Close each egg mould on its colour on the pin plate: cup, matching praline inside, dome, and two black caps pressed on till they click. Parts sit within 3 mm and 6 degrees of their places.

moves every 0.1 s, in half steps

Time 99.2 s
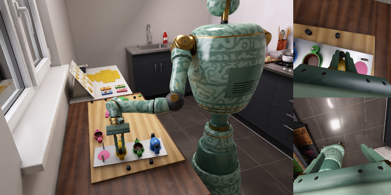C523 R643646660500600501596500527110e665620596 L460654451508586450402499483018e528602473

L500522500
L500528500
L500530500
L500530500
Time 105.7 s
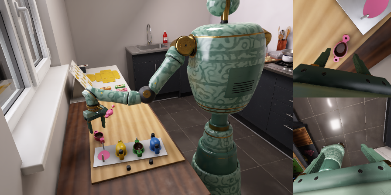C523 R643646660500600501596500527110e665620596 L423651498500600499426500432068e495602498

L493516522502534501500
L497506508502516501500
hold
hold
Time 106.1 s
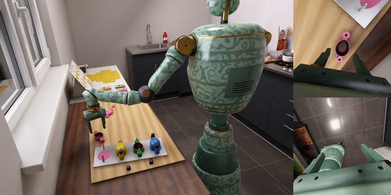C523 R643646660500600501596500527110e665620596 L422653501500600500416500445068e494602499

L500502500
L500512500
L500526500
L500536500
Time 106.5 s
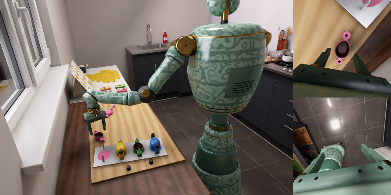C523 R643646660500600501596500527110e665620596 L422656501500600500416500445068e494602499

L501540498
L501534498
L500524500
L500514500
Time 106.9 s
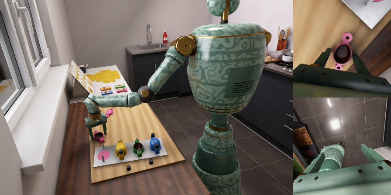C523 R643646660500600501596500527110e665620596 L422664501500600500416500445068e494602500

L500506500500500500500
hold
hold
L501500498500500500480
